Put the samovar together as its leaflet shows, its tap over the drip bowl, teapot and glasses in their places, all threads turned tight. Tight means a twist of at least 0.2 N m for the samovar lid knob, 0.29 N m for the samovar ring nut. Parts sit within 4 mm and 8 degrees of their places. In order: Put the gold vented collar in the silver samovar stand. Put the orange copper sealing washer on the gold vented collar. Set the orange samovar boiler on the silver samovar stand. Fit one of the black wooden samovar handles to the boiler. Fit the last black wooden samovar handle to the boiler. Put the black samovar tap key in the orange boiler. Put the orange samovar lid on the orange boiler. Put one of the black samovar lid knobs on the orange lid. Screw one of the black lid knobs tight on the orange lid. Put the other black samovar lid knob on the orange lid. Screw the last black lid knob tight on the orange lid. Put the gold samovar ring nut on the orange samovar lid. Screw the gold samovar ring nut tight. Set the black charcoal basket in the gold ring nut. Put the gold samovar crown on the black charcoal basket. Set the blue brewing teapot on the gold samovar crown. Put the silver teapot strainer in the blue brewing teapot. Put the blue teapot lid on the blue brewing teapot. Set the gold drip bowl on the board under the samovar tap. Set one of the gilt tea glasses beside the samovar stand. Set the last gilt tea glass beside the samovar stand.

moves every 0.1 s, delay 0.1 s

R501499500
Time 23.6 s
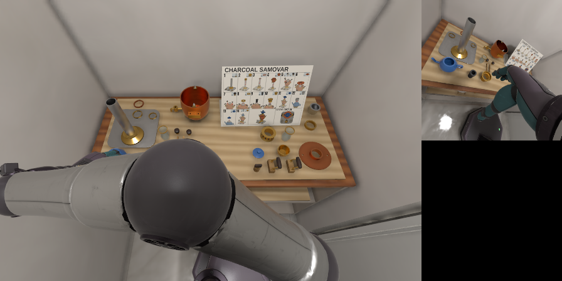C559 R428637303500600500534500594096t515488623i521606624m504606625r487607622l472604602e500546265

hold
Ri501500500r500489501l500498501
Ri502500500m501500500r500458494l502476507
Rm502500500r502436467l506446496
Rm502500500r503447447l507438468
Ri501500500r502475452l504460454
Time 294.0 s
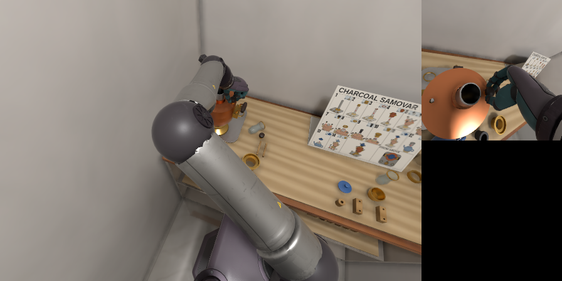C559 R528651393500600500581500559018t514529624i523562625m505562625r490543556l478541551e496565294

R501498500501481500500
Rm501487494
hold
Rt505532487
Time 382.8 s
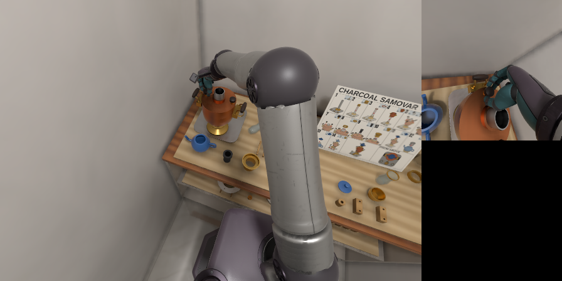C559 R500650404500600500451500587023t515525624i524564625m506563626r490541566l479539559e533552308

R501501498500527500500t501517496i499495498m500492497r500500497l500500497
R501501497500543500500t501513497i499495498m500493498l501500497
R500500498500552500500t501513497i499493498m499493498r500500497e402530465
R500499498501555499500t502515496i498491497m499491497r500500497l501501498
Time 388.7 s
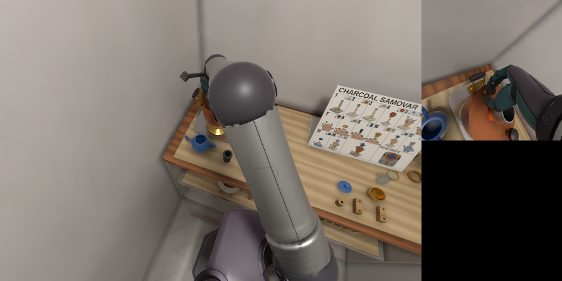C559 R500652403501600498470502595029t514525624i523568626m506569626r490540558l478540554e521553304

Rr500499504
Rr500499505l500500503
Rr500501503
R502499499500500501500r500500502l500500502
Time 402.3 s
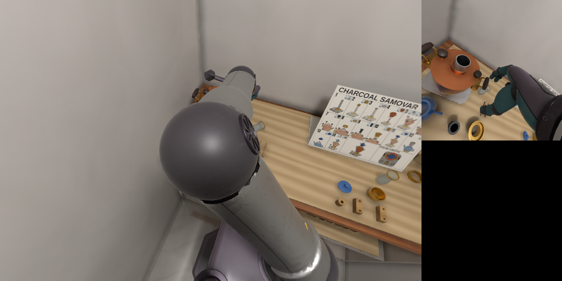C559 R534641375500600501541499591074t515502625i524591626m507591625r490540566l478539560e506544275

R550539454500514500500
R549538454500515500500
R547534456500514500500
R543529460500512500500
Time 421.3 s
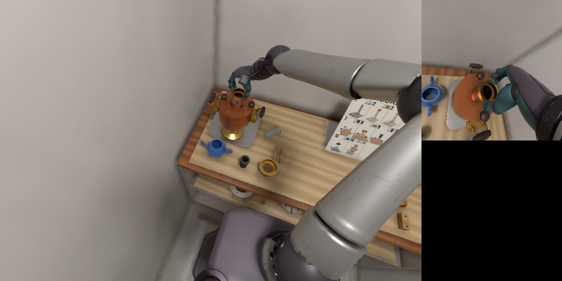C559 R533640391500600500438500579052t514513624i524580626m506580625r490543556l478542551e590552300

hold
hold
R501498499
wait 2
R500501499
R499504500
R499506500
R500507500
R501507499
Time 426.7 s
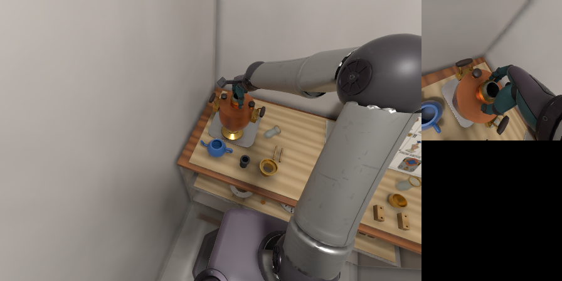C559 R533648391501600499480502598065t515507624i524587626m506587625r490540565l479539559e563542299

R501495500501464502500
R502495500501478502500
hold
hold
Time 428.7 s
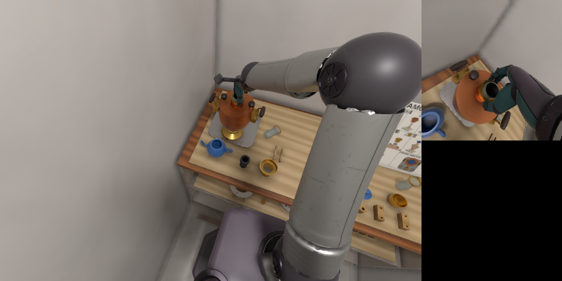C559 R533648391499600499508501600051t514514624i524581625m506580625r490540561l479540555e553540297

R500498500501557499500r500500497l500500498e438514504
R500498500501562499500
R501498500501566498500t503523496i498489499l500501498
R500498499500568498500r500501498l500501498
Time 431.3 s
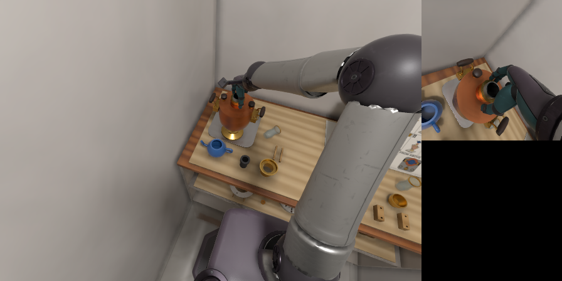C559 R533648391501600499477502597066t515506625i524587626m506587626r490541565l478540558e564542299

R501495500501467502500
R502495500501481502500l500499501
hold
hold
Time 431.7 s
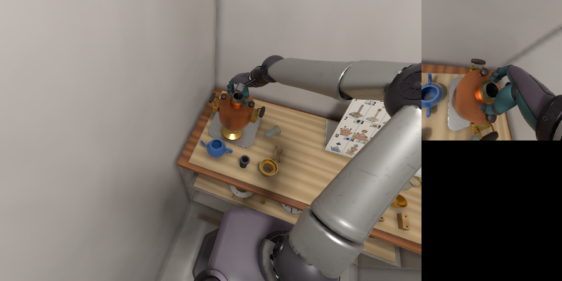C559 R532648391501600500440501580066t515506625i524587626m506587626r490540566l479540559e586553302

hold
hold
R500500499500501501500t500505500i500496500m500495500
hold
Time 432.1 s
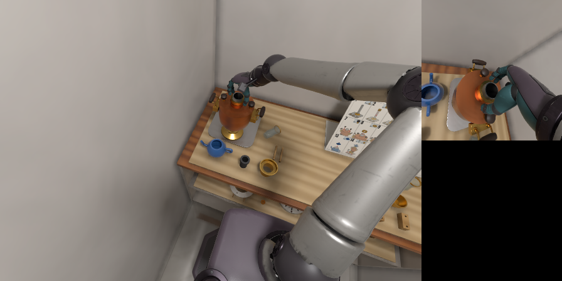C559 R533647392501600500438500579065t515506625i524587626m506587626r490540566l478539560e588554303

Ri500496500m500495500
R501499498500501500500t500504500i500496500m500495500
Rt500499500i500495500m501494500
R500499498500503500500m501498500
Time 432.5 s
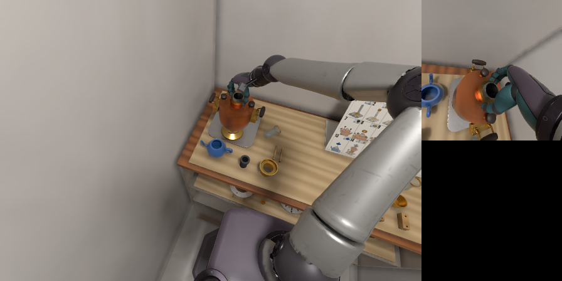C559 R532648392500600500439500579056t515511625i524582626m506581626r490540566l478539560e588554303

R500500498500516500500t500504500i500499500m500498499
R500501498500530499500t501513499i499495499m500494498r500500498l501500498
R501500498500541499500t501521497i499491499m499490497r500500497
R501498498500545500500t502521497i499489499m500488497l501501497e410470487
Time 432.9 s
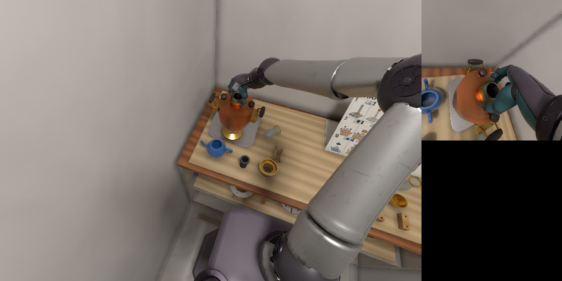C559 R532648391500600499457501590053t515512624i524581625m506581625r490540565l479539559e580549301

R502497499501546500500t502522497i499488499m500486498r500500497e415481488
R502497499501547500500r500500497l501500497
R502497499501550499500m499486497l500500498e423499493
R502497499501553499500r500500497l500500498
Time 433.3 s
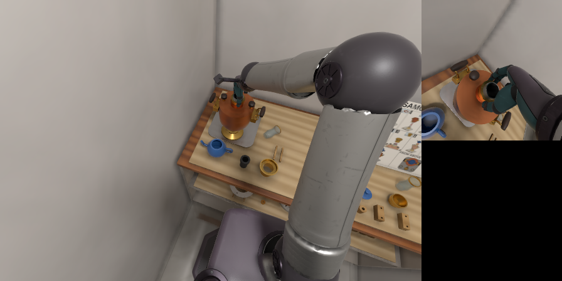C559 R532648391499600499508501600052t515513625i524580626m507580626r490540561l479540555e552540297

R502497499501558498500l500500498
R502497499501563498500
R501497499500566498500t500522496r500501498l500501498
R501497499500567499500
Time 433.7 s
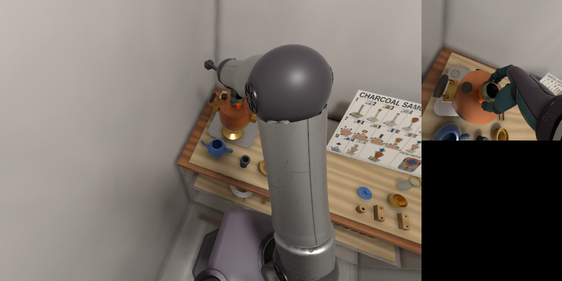C559 R533648392499600500569501573052t516512625i524579626m506579625r490540559l479540553e530544297

R501497498500552499500
R500497498500531499500i499490498m500489497r500501499l500501499
hold
hold
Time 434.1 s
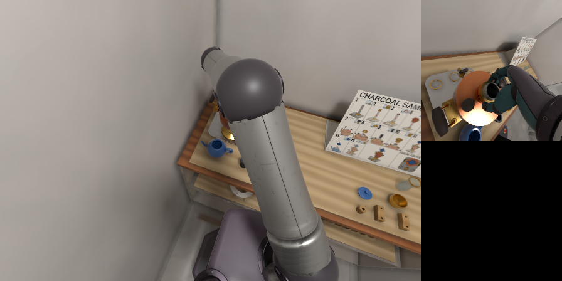C559 R533648391500600500597500526052t515512625i524579626m506579625r490541557l478541552e521554303

Rt501523496r499501499l500501499
R501497498
Rt501515498i499494499m500492498r500501499
Rt500503500i500498500m500498500r501500500l500499500
R501497498500493500500t500498500i500501500m500501500r501499501l500499501
R501497499500473500500t500496500i500504500m500504500r500499501
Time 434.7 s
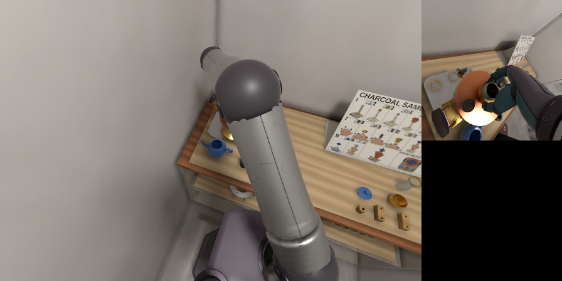C559 R533648391500600500597500524053t515512624i524579625m506580626r490542556l478542551e520554304

R501498499500453501500t499494500i500507500m500507500r500499502
R501499498500439501500i500507500m500507500r500499504l501499504
R501500497500435500500t500498500i499504500m500504500
R500500497501436500500
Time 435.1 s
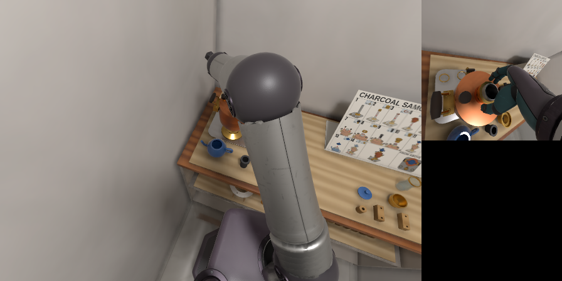C559 R533648392500600499579501562065t515506625i525586625m506586626r491541558l478541552e525547299

R499500498501440501500t500501500r499501504l500500503
R499500498501445501500t500501500r499500504
R500499498501449501500r499501503
R501498499501452501500r500500502l500500502e583506508
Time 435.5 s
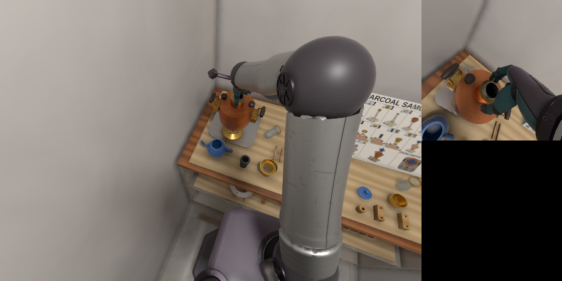C559 R533648391500600499520501598066t515506625i524587625m506587626r490541563l478540557e543541296

R501498499501453501500r500500502
R500497500501453501500e593529512
R500496500501454502500l501499501
R501495500501465502500
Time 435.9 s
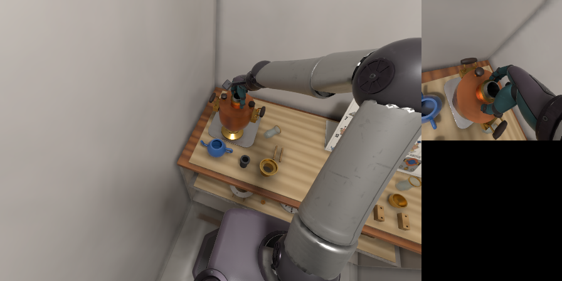C559 R533649391502600499466502594066t515506625i524587625m506587626r490541566l478540559e570544300

R502495500501480502500
hold
hold
R500499499500499501500
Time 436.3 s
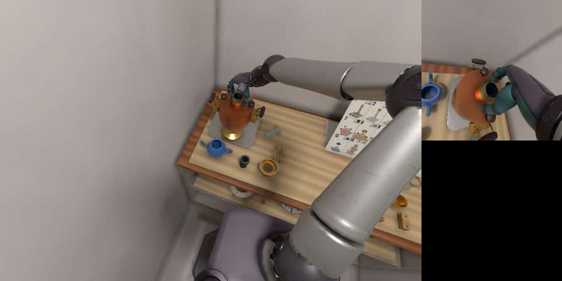C559 R533648391501600500439501579066t515506625i524587625m506587626r490540566l479539560e587553302

hold
hold
hold
Rt500504500i500495500m500495500
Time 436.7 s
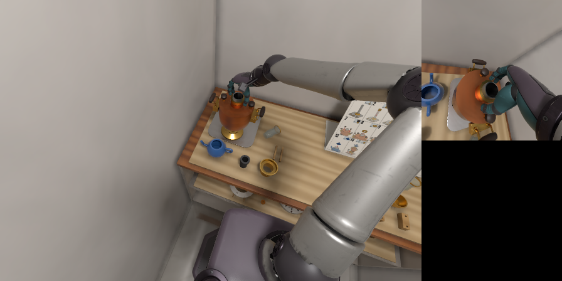C559 R533647392500600500438500579066t515506625i524587625m506587626r490540566l479539560e588554303

R500499498500501500500
Rt500504500i500495500m500495500
Rt500504500i501500500m500495500
R501499498500501500500t500504500i500501500m500499500
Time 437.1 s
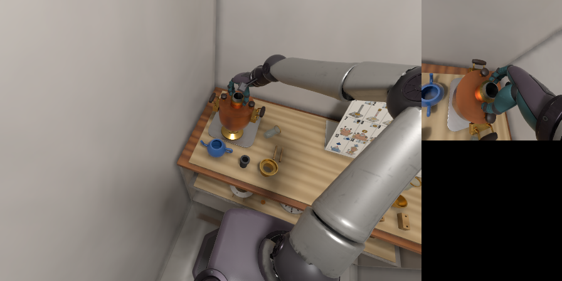C559 R533647391500600500439500579058t515510625i524583625m506583626r490540566l479539560e588553302

R501500498500503500500
R501501498500516500500t500499500
R500501498500530500500t500506500i500495500m500494499r500500499l500500499
R500500498500541500500t501515498i499491500m500490498r500500497l500500497e417463489
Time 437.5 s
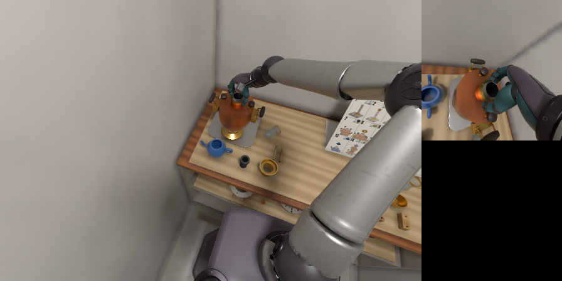C559 R533648391500600499447501585057t515512625i524584625m506583626r490540566l479539560e585552302

R500497499501545500500t501522496i499488499m500488497e409469488
R501496499501547499500t503520496r500500497e412480488
R501496500501548499500t503521496i499488498m500486497r500500497l501501498e416490490
R501496500501550499500i499488499l501501498
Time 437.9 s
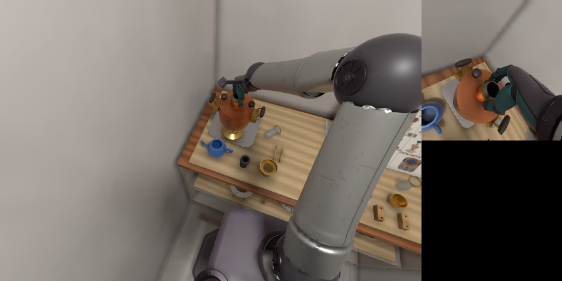C559 R533649391500600498495502600052t514515624i524582625m506581625r490540563l479539557e558541298

R501495500502553499500r500500497l501501498
R501495500501558499500t502522496m499488498r500500497l500500498
R501496500501563498500
R501496500501567498500i499490499r500501497l500500498
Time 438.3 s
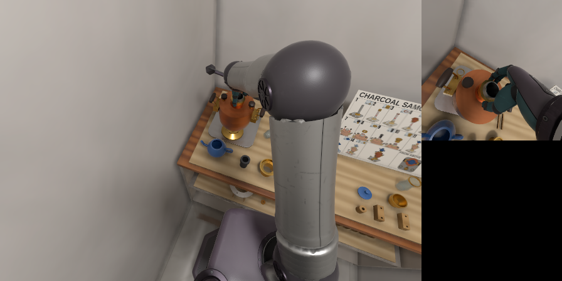C559 R533649391499600499554502584051t515514624i524581625m506580625r490540560l479540554e534542296

R500496500501568498500
R500496499501554499500e478532525
R500496499500532499500r500501498l500501499
R501496499
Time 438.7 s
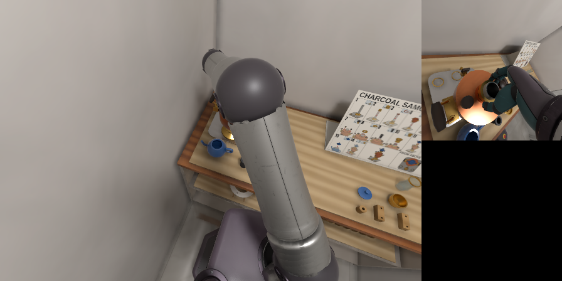C559 R533649391500600500596500529051t514513624i524580626m505580626r490541557l479540552e521553303

hold
Rr500502499l500501499
hold
Rt502516498i499494499m500493498r500501500
Rt501504500i500499500m500498500r500499500l500499501
R502496499500493500500t500498500i500502500m500502500
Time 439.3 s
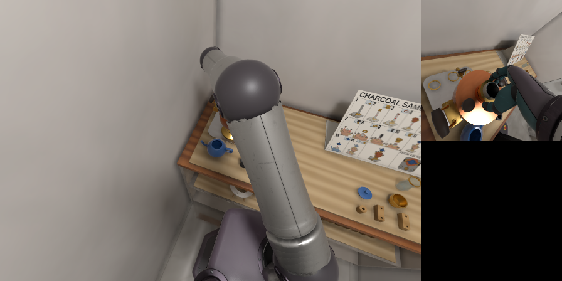C559 R533648391500600500597500523052t514513624i524580625m505580626r490543556l478542551e520555305

R502496500500473500500t500497500i500504500m500504500r500499500
R501498499500453501500t500494500i500507500m500507500r500499501
R501499498500439501500t501495500i500505500m501506500r500499504l500500503
R501500497500434500500
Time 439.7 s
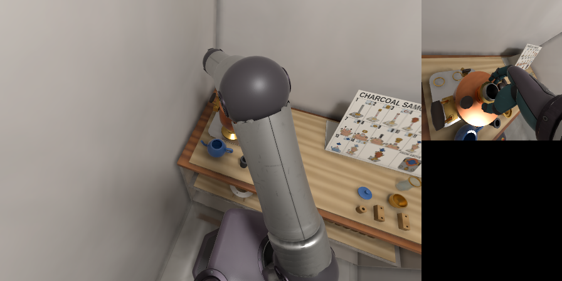C559 R533648392500600500589500546060t514508624i524584626m505583626r490542556l478541552e523550301

R500500497500436500500t501499500r500499507l501499503
R499501497500440500500t500501500l501498504
R499500497501445501500r500499504
R500500497501449501500r500500502l501499504e575496505
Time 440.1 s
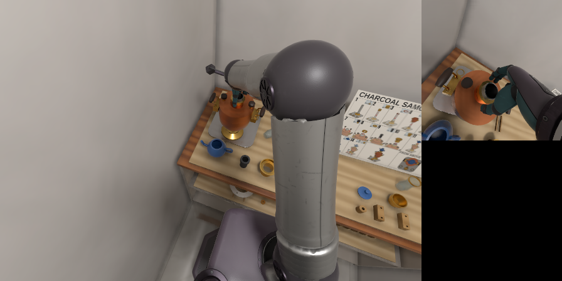C559 R533648392501600499535501594066t515505624i524587626m506587626r490540563l478540556e537541296

R501498498501452501500r500500502l500500502e582505508
R500498499501453501500e589516511
R500498499500453501500l500500501
R500497499500453502500
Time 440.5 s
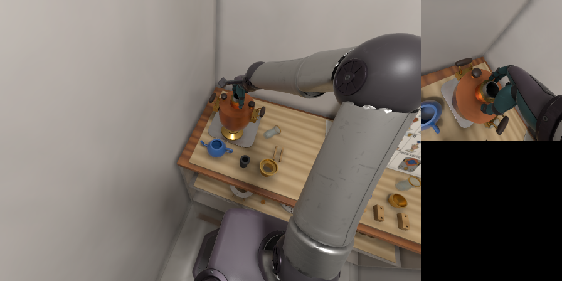C559 R533649391502600499479501598066t515506625i524587626m506587626r490540566l478539559e562542299

R501496499501464502500
hold
R500497499501492502500
hold
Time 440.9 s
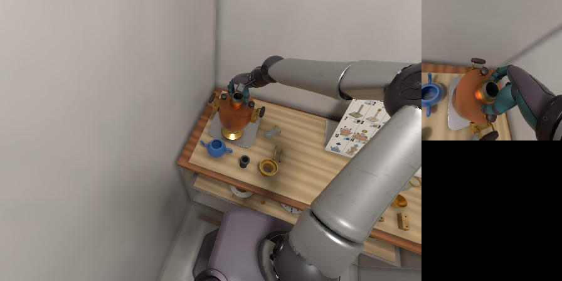C559 R533648391501600500440501580066t515506625i524587626m506587626r490540566l479539560e586553302

R500499499
hold
Rt500505500i500495500m500495500
hold
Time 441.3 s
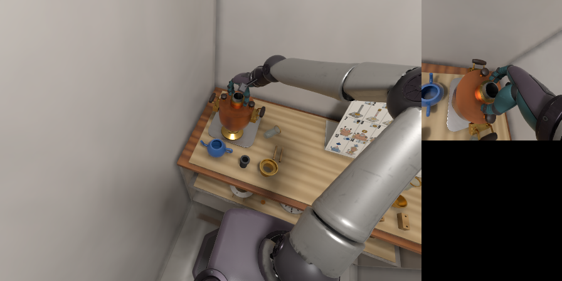C559 R533648392500600500438500579066t515506625i524587626m506587626r490540566l479539560e588554303

Rm500495500
R500499499500501500500t500504500i500495500m500494500
Rt500504500i499500500m500494500
R501499498500501500500t500499500m500499500
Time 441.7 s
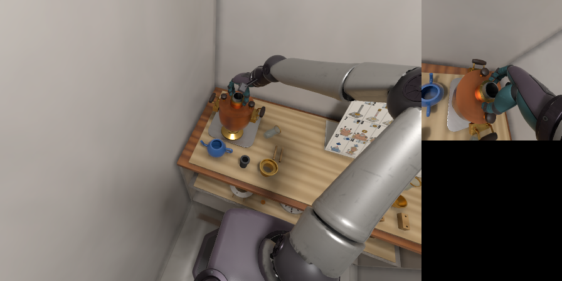C559 R533648392500600500439500579056t515511625i524582626m506582626r490540566l479539560e588554303

R501500498500506500500t501507500i499497500m500497499l500500499
R500501498500520500500t501515498i500492499m500493497r500500497l501500497
R500501498500533500500t502522497i499488499m500488497
R500500498500542499500e413463488
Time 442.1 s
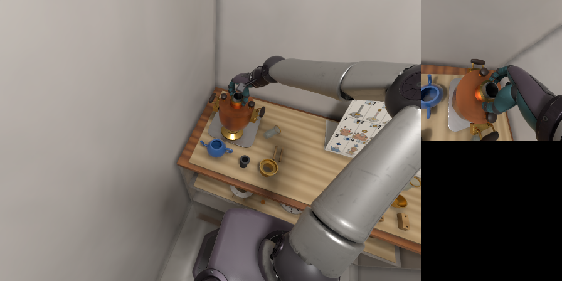C559 R533648392500600500445500584054t515512625i524582626m506581625r490540565l479539559e584551302

R500499498500546500500t503522497i499488499m500488498r500500497l501500497e407472488
R500499498500547500500e411483489
R500499498501549500500r500500497
R500498499501551499500r499500497l500500498e420502493
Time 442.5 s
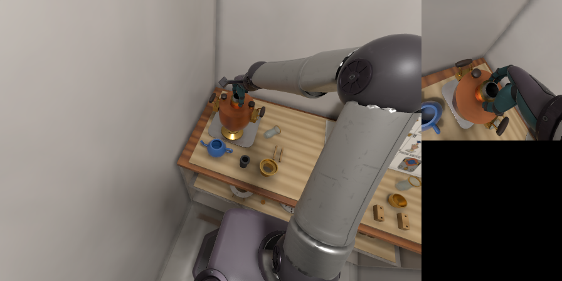C559 R533648392499600499492501600052t514513624i524581625m506580625r491540561l480539555e556541298

R500498499501554498500
R500498500501560498500r500501497l500501498
R500498500501565498500
R500498500501569499500
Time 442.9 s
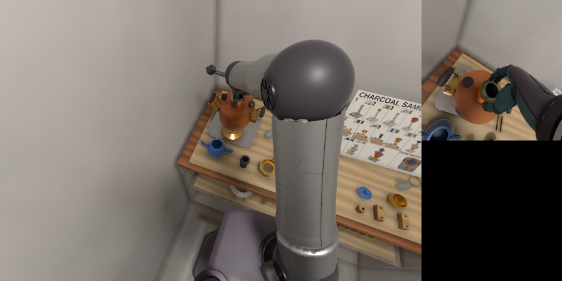C559 R533648392499600499551501586052t514512625i524580625m507579625r490540559l479539553e532543296

R500498499500567499500i499490499m499490498r499501499l500501499
R499498499500550499500
R500498499500528499500t505524496r499501499
R500498499
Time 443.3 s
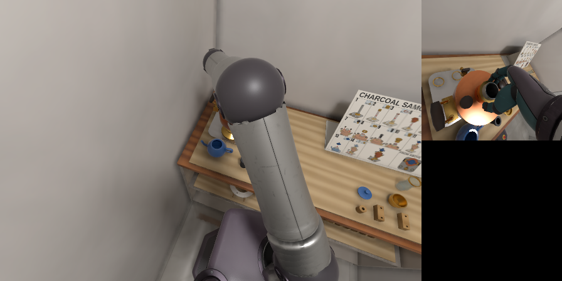C559 R533648391499600500596501529052t513512625i524579626m506579625r490541557l479541552e520554303

Rr500501499l500501499
hold
hold
Rt502513499i499494500m500494499
R501498500500496500500t500501500i500499500m500499500l500499500
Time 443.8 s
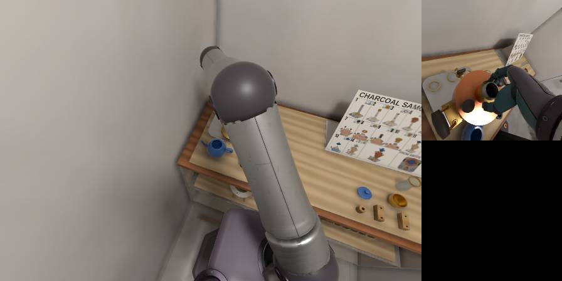C559 R533648391500600500598500520052t514512625i524580626m506579626r490542556l478542551e518556305

R501498500500477500500t500498500i500502500m500502500e511485490
R501498500500456500500t500496500i500504500m500504500
R501499498500440500500t500495500i500507500m500508500r500499502l501500501
R501499497500433500500r500497503l501499505
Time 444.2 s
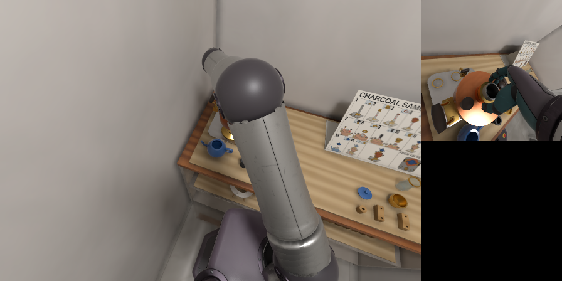C559 R533648392500600500591500540057t514509625i524582626m506581626r490542556l478541551e522551302

R500500497500435500500t501498500m501504500r500499506l500499504
R500500497500438500500t501500500r500499504l500499503
R500500498500444501500t501501500r500500503l501498503
R500499498501448501500r500500502l501499503
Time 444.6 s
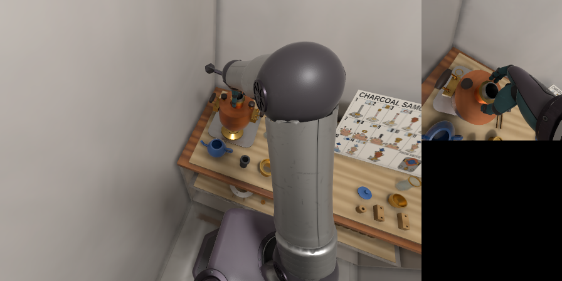C559 R533648392500600499540501592066t515506625i524587626m506587626r490540561l478540555e535542296

R501498499501452501500r500500502l501499503e579502507
R501498499501453501500r500500502e584512509
R501498500501453501500r500500502l500500502
R501497500501452502500r500500502
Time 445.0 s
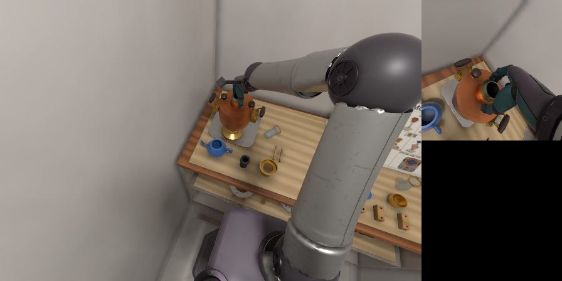C559 R533649391501600499483502599066t515506625i524587626m507587626r490540564l479538558e559541298

R502495500501460502500
R502494500501475502500r500500501
hold
hold
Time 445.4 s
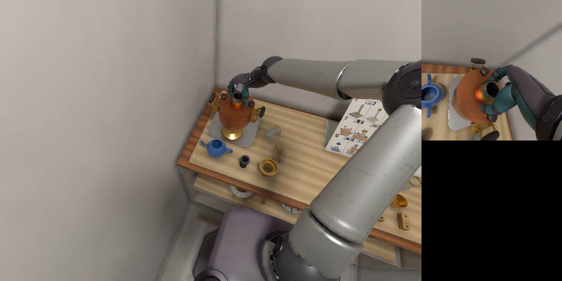C559 R533648391501600500441501580066t515506625i524587626m507587626r490540566l478539559e585552302

hold
R501500499500500501500
hold
hold
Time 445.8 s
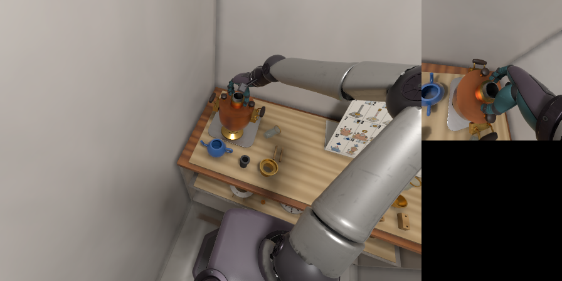C559 R533648391501600500438500579066t515506625i524587626m507587626r490540566l479539560e587553302

Rt500504500i500497500m500495500
hold
R500499499500501500500m500495500
Rt500504500i500497500m500494500
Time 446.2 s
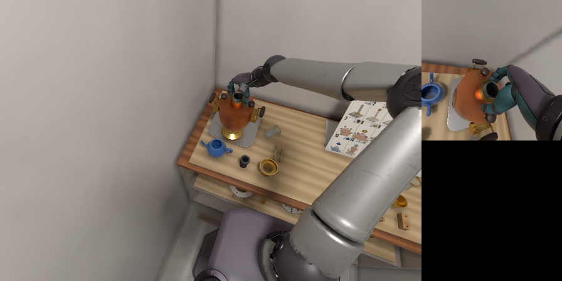C559 R533648391500600500438500579060t515509625i524585626m506584626r490540566l479539560e588553302

R501499499500501500500i500496500m500499500
R501499498500503500500t500504500
R501500498500516500500t500499500i500500499m500501499
R500501498500530500500t500507499i500497499m500494498r500500499l500501499
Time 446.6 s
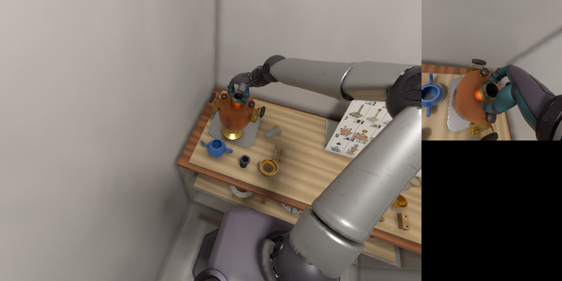C559 R533648391500600500440500580056t515512625i524583626m507582626r490540566l479539560e587553302

R500500498500540499500t501515498i499492499m500490498r500500497l501501498
R501498499500544499500t501522496i499489499m499487497l501501497e408469488
R502497499501545500500t502520497m499487498r500500497e411480488
R502497499501546500500t502521497i499488500m499485498r500500497l501500498e419491490
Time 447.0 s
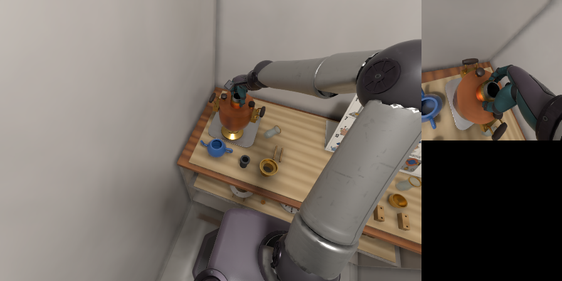C559 R533649391500600499474501597053t515514624i524582625m507582625r490540564l479540558e565543299

R502497499501549499500r500500497l500500498
R501497499501553499500i499489499m500486497r500500497l500500498e428507496
R501497499501558498500m500487497r500500497l500500498
R501497499501563498500
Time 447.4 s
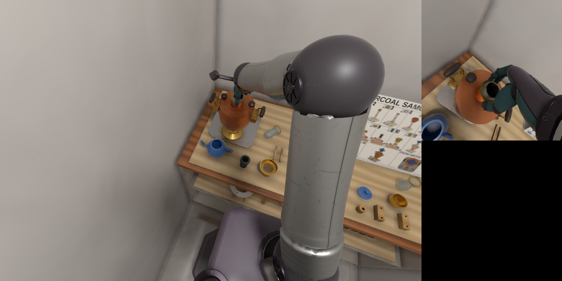C559 R533649391499600499529501596052t516514624i525581626m506580626r490540560l479540555e539541296

R501497499500567498500t501522496i498490499m500488497r500501498l500501498
R501497499500569499500
R500497499500558499500
R500497499500536499500r500501499l500501498
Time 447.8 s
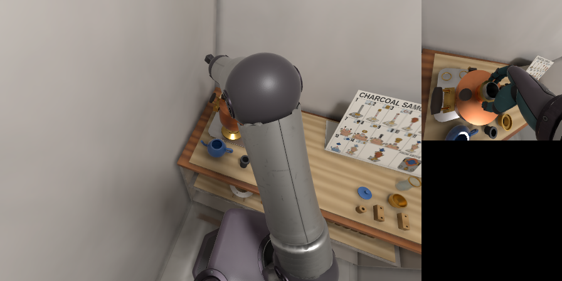C559 R533649391499600500586501550052t515513625i524580625m506579625r490541558l479540553e522550300

hold
R501497499500505500500
R501497499t503523496r499501499
hold
